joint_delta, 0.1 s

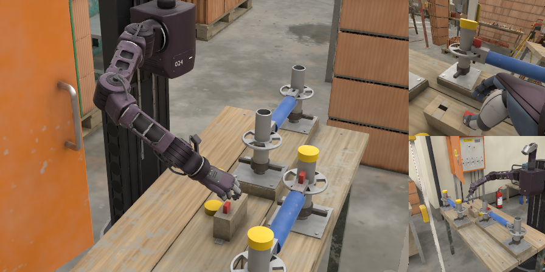R joints 77 66 -98 68 138 -43 -29, 539 -340 862, -10 46 -88, 97 23 0, 34, tips 13 16 105, 20 62 106, 5 63 106, -9 34 56, -18 33 50. Torso joints 630. Base. Camera 1259 -1416 1744, -52 70 -48, 80 60 1

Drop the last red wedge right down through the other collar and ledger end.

R466486520466534490463501t500500500i500500500m500500500r500500500l501500499 B500500500
